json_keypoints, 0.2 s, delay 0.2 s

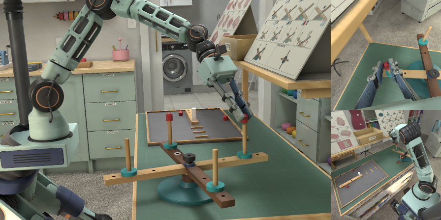R 621 -291 946, 33 -62 -71, -88 -47 0, 19. Base. Camera 336 -1324 1204, 7 97 -22, 100 -8 -4
{"arm": {"points": [581.0, -216.7, 1030.9, 638.2, -281.9, 945.7, 603.6, -300.4, 945.6]}, "base": [0.0, 0.0, 0.000]}

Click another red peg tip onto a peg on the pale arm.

{"arm": {"points": [582.3, -219.7, 1022.9, 635.4, -287.6, 938.2, 610.1, -301.2, 938.1]}, "base": [0.0, -0.1, 0.000]}
